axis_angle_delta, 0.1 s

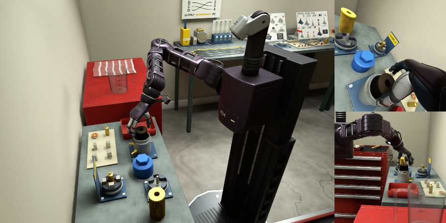R 436 -164 127, 0 0 -100, 97 26 0, 70, tips 13 0 105, 20 82 106, 5 83 105, -8 34 55, -18 33 50. Base. Camera 689 590 703, -38 -76 -53, -89 45 0

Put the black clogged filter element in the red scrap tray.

position: 0.0 0.0 -0.7; rotation: -0.11 -0.86 -0.50 0.1; gripper: 7.2; thumb: 0.0 -0.3 0.0; index: 0.0 0.0 0.0; middle: 0.0 -0.2 0.0; ring: -0.1 0.0 0.0; little: 0.1 0.0 0.0
